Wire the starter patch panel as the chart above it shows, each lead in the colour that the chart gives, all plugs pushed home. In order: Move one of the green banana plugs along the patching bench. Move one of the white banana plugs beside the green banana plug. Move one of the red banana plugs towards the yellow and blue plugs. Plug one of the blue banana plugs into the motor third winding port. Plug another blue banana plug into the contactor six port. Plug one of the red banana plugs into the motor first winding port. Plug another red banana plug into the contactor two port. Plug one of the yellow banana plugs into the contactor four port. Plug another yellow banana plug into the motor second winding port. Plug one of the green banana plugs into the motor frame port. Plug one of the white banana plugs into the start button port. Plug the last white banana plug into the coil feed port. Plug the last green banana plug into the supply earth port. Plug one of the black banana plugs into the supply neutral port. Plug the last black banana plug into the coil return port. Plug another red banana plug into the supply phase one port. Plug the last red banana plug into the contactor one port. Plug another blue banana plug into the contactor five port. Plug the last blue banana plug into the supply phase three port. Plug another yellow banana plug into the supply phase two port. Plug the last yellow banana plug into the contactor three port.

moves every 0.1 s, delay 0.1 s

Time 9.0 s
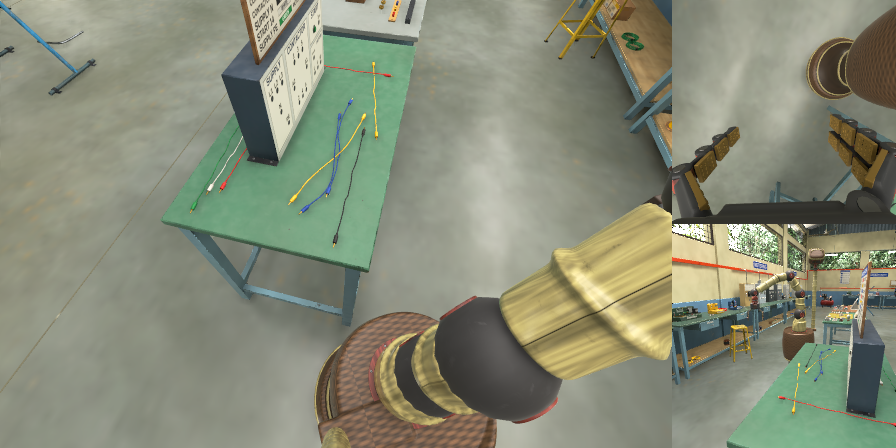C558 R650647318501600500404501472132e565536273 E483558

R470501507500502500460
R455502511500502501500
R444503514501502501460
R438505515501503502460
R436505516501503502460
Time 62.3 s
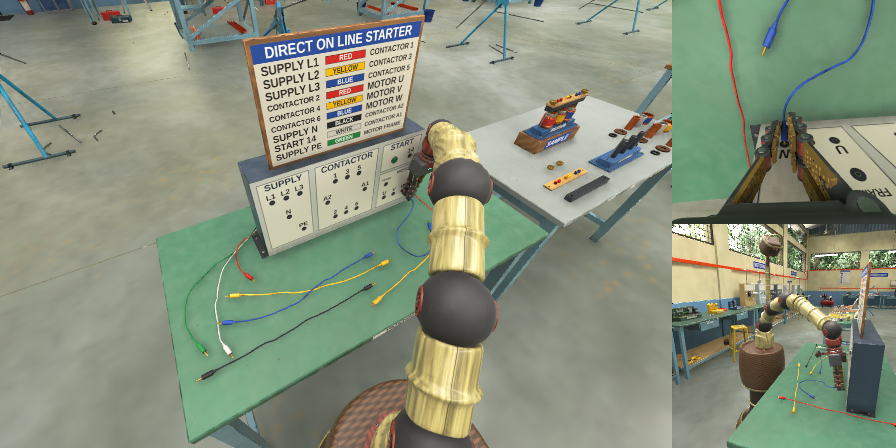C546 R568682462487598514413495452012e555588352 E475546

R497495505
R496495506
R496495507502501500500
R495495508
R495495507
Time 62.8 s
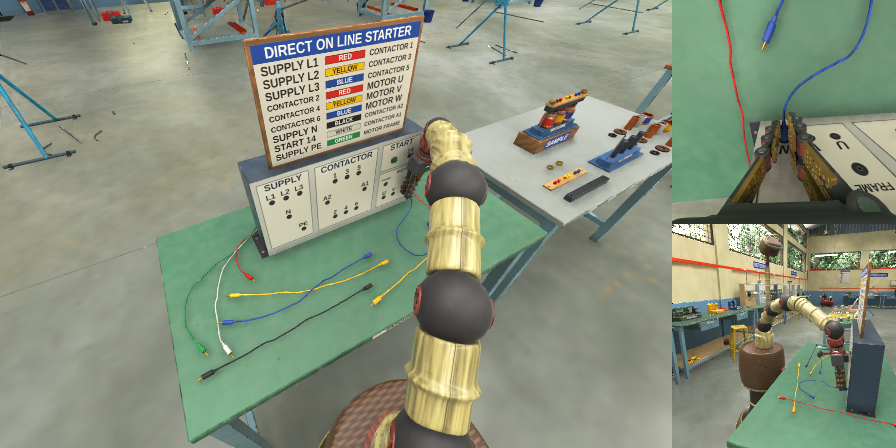C546 R567681464487598513412495452012e554590355 E475546

R499498499501500500500
R500497499
hold
hold
hold
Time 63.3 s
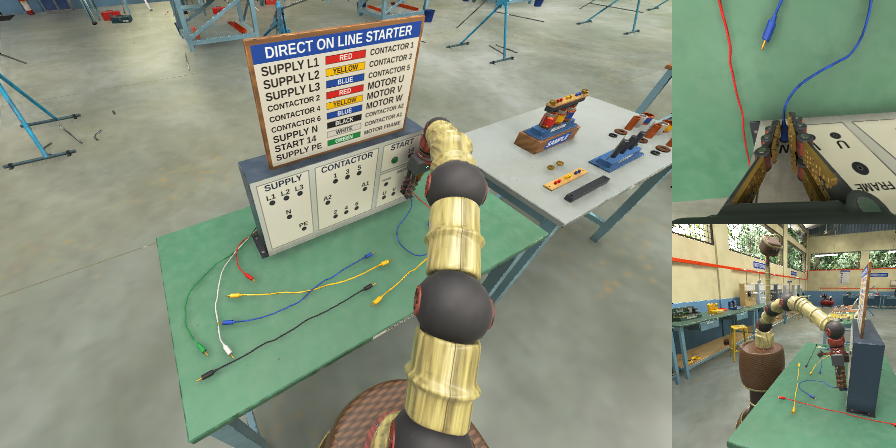C546 R568681464487598513412495452012e554590354 E475546

hold
R500495499502500501514
R500495498502500501509
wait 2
R499499498
hold
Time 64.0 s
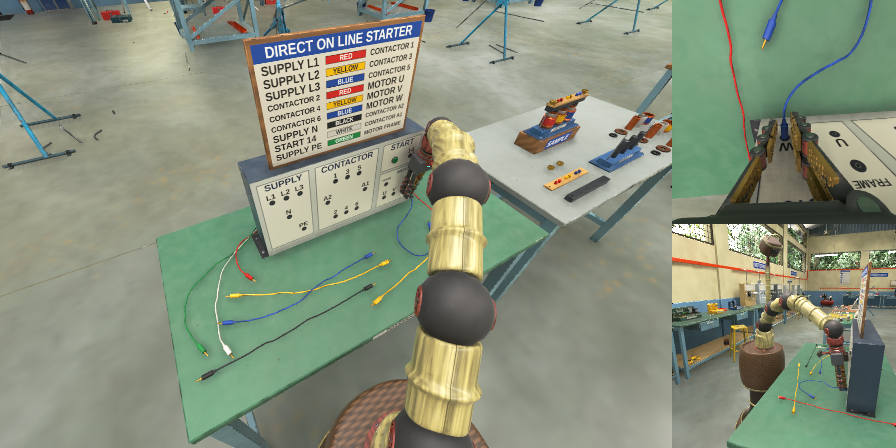C546 R568680463486598515413495452025e555588353 E475546

hold
hold
hold
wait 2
R503489493500501499500
R507480487500502499522
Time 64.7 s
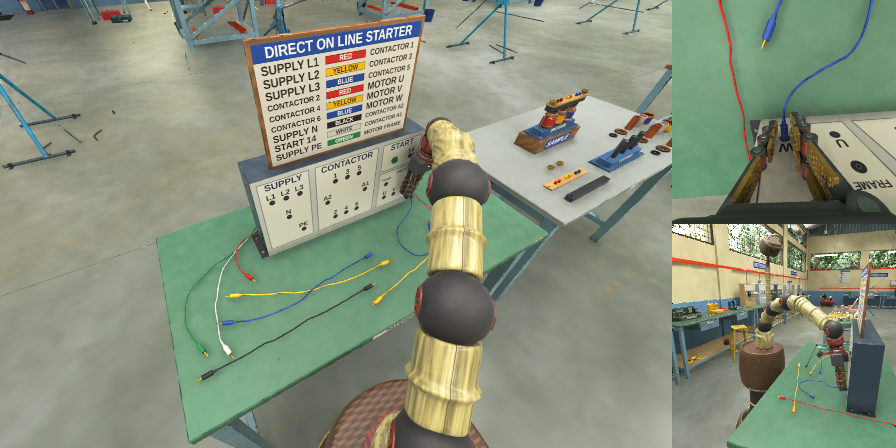C547 R568680463487598514412495452021e555587352 E475546

R513474479500506499500
R517477472500512499500
R523483464499522498500
R526490459498529496500
R527504458498530496500
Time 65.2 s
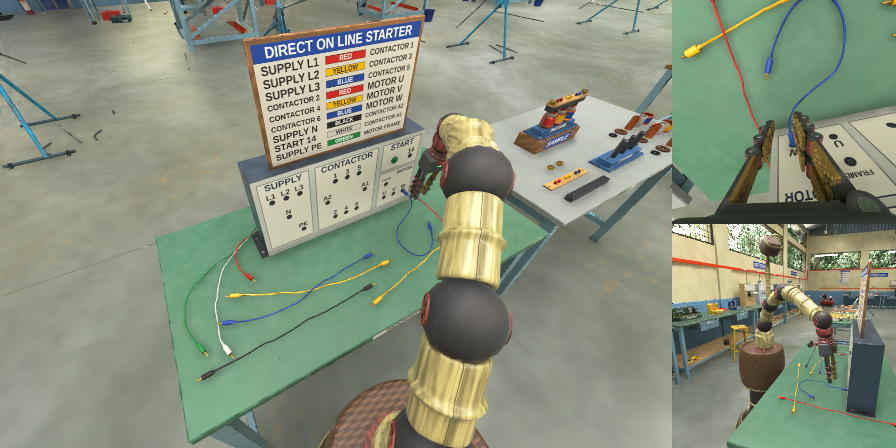C546 R578671449494598517402498479038e555572339 E475546

R525516462498526497500
R518524471498517498500
R511523483499508499500
R505518491
R502511494
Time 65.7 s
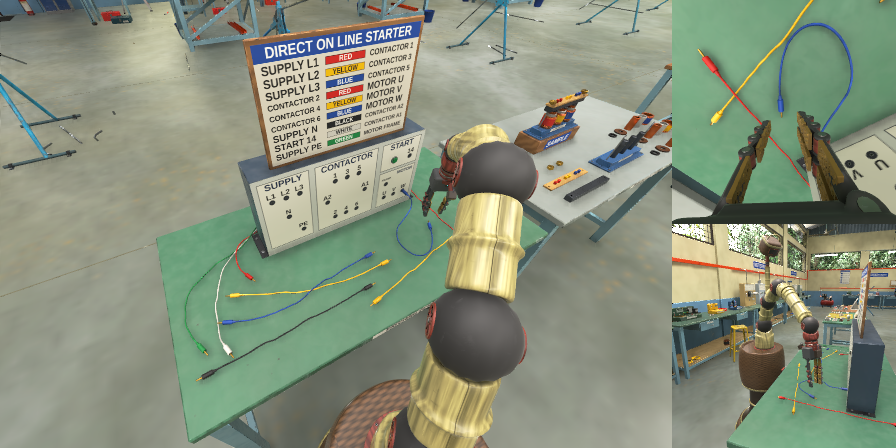C546 R586682437501599516400500505043e557569334 E475546

R500505496
R500502497
hold
R500499499
hold
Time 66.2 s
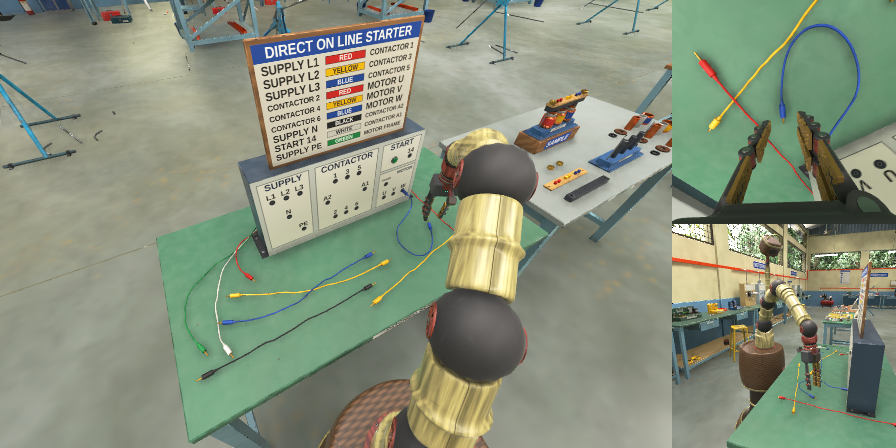C546 R586684436501599516400500505043e557569334 E475546

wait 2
R500508492500499500478
R501519487
R501526486500499500500
R500524491500499500500
R499519495
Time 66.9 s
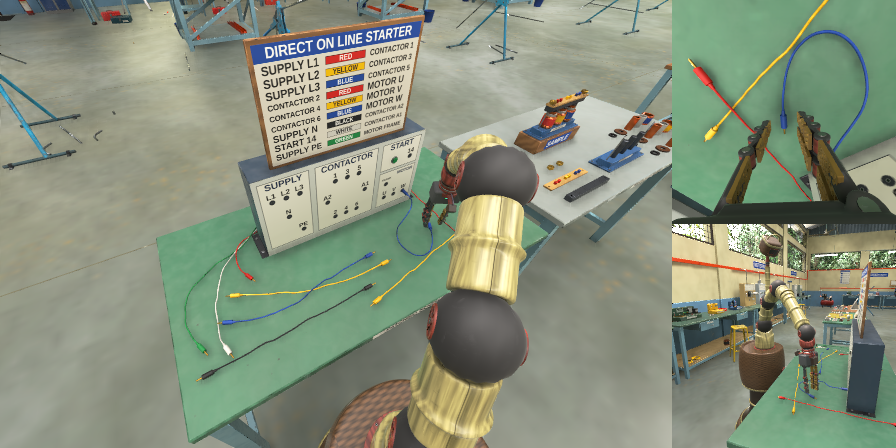C546 R587692433501599516400500503042e558571335 E475546

R500514497
R500505499
hold
hold
R500500499500500500485
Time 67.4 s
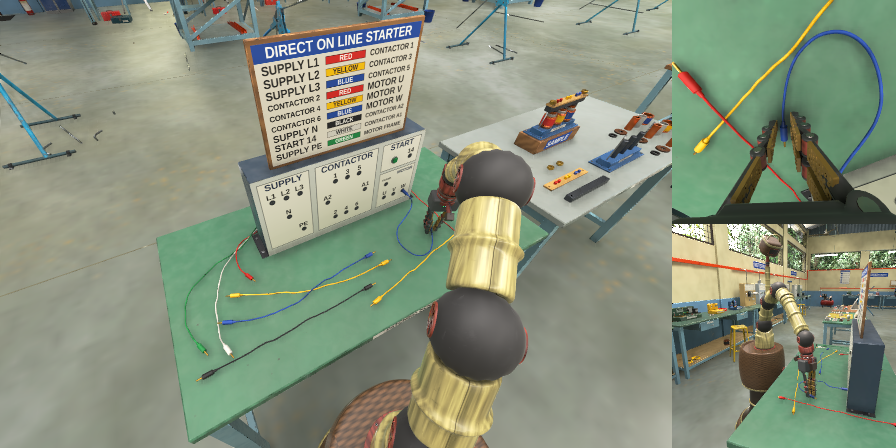C546 R587697432500599515400500503021e559573336 E475546

hold
hold
hold
hold
R500499498
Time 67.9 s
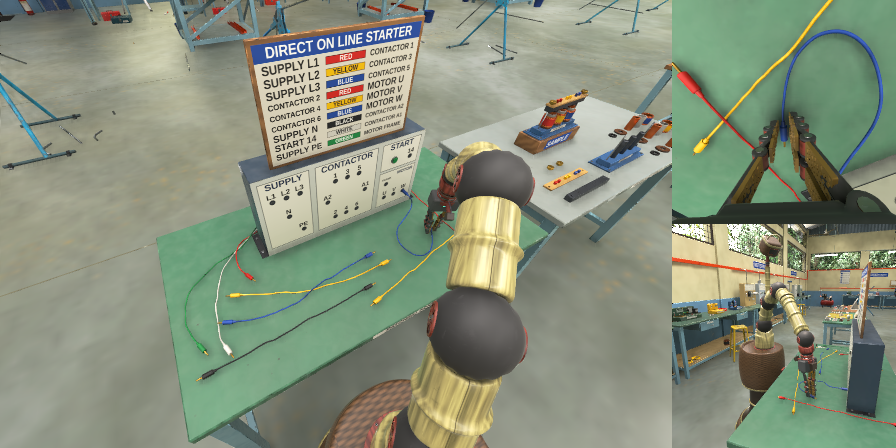C546 R587697432500599515400500503012e559573336 E475546

hold
hold
hold
hold
R500487498
R501473496
